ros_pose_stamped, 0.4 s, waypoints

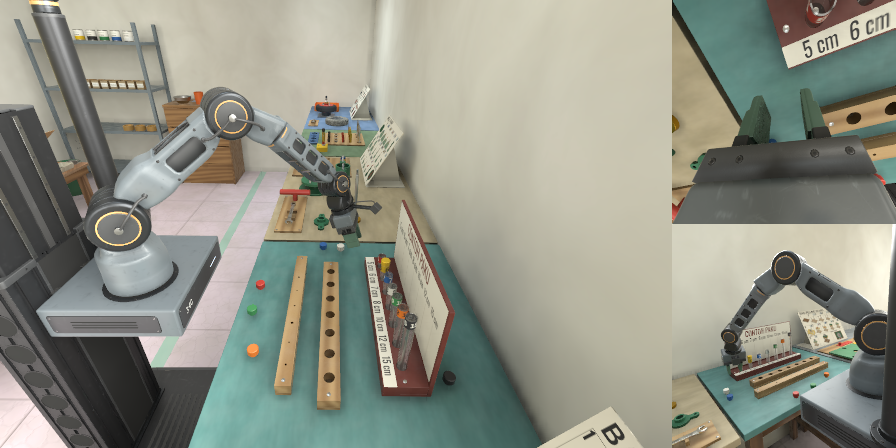R 581 223 865, 34 -7 -94, -19 -98 0, 39. Base. Camera 496 -596 1388, 3 87 -50, 100 -2 2
pose: {position: {x: 0.5807, y: 0.2233, z: 0.8653}, orientation: {x: 0.980, y: -0.094, z: 0.177, w: 0.016}}
gripper: {position: 0.0393}
base: {forward: 0.0000, left: 0.0000, turn_left: 0.000}

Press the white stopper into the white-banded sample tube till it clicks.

pose: {position: {x: 0.5443, y: 0.2789, z: 0.8329}, orientation: {x: 0.995, y: -0.015, z: 0.095, w: 0.001}}
